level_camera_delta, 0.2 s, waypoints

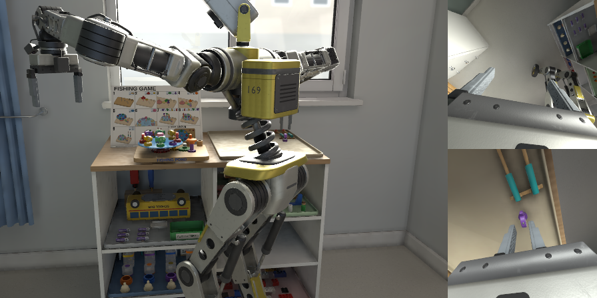R 299 360 1874, 0 100 0, 100 0 0, 27. L -444 137 1066, 0 100 0, 63 0 78, 110. Base. Camera 1197, 0 24 97, 100 -1 0

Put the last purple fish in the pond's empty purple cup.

R503510502501501500500 L500500500 B500500500
